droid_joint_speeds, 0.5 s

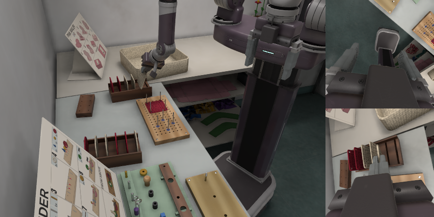R joints 16 36 53 89 79 -43 27, 342 -423 151, -3 -69 -72, -86 39 -34, 4. L joints 1 11 12 102 0 54 -1, 429 197 419, 0 0 -100, 0 -100 0, 94. Torso joints 864. Base. Camera 1049 457 718, -56 -59 -58, -73 68 1

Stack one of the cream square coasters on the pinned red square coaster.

[-0.43, 0.02, 0.51, -0.23, -0.30, -0.46, 1.15, 1.00, 0.00, 0.00, 0.00, 0.00, 0.00, 0.00, 0.00, 0.00, 0.000, 0.000, 0.000, 0.000]
